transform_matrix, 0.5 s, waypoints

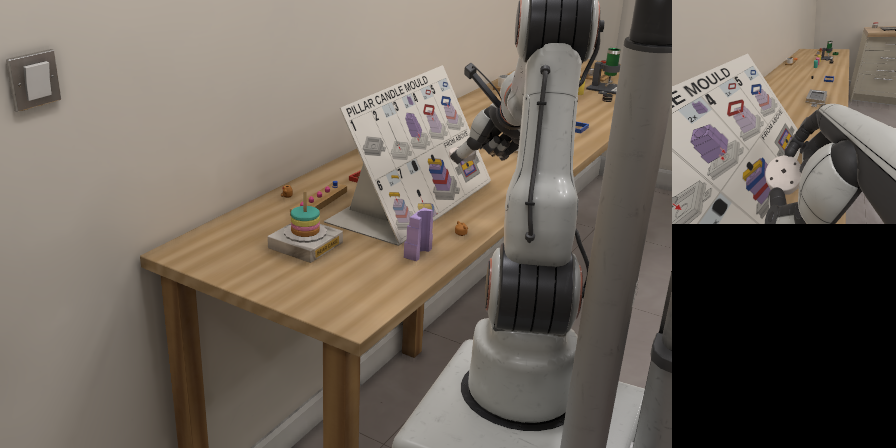R 382 -589 137, 61 -3 -79, -4 -100 0, 32, tips 22 29 161, 22 103 161, 9 62 91, -14 58 81, -30 58 73. Base. Camera -162 971 744, 43 -79 -43, -88 -48 0
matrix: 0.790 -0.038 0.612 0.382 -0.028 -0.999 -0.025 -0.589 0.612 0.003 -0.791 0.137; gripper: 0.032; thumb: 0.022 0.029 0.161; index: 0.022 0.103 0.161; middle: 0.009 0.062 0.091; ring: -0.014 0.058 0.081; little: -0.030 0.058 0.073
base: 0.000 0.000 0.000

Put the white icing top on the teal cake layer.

matrix: 0.797 -0.005 0.604 0.433 -0.006 -1.000 -0.001 -0.506 0.604 -0.002 -0.797 0.202; gripper: 0.017; thumb: 0.023 0.039 0.159; index: 0.023 0.094 0.159; middle: 0.009 0.064 0.089; ring: -0.014 0.061 0.079
base: 0.000 -0.001 0.000
